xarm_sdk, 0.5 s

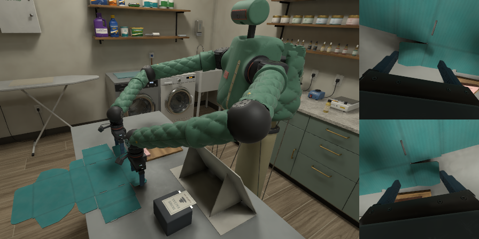R 821 9 43, -1 5 -100, 26 -96 -5, 101. L 746 276 45, 1 -4 -100, 27 -96 4, 101. Base. Camera 782 1048 715, -26 -86 -44, -96 28 3
right.set_servo_cartesian([820.9, 8.5, 43.4, -177.3, -0.1, 15.3])
right.set_gripper_position(777)
left.set_servo_cartesian([746.2, 275.5, 45.3, 177.8, 0.1, 15.6])
left.set_gripper_position(780)
base.move(0.0, 0.0, 0.0)

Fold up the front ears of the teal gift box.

right.set_servo_cartesian([821.5, -33.8, 50.2, -176.5, 0.2, 13.1])
right.set_gripper_position(765)
left.set_servo_cartesian([761.7, 219.1, 51.6, 176.6, 0.1, 13.0])
left.set_gripper_position(765)
base.move(0.0, -0.1, 0.0)
